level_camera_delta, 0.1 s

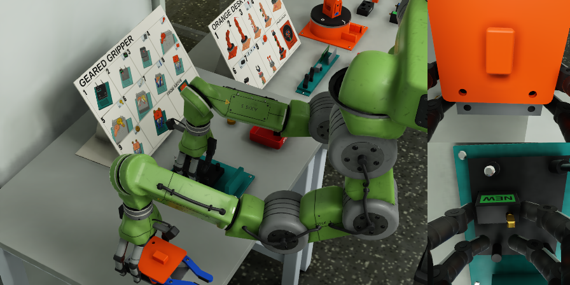R -55 1230 1248, -8 100 2, 50 2 86, 35, tips 18 -26 147, 18 26 147, -18 17 145, -18 -17 145. L -156 1166 921, 0 100 0, -50 0 -86, 89, tips 18 54 147, 18 -52 147, -18 -51 147, -18 54 147. Base. Camera 2130, 0 67 74, 100 0 0

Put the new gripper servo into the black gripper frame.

R500499500500500500484t500514495i500482494m500490496r500510496 L501499500500500500485t500482500i500525498m500526499r500475499 B500500500
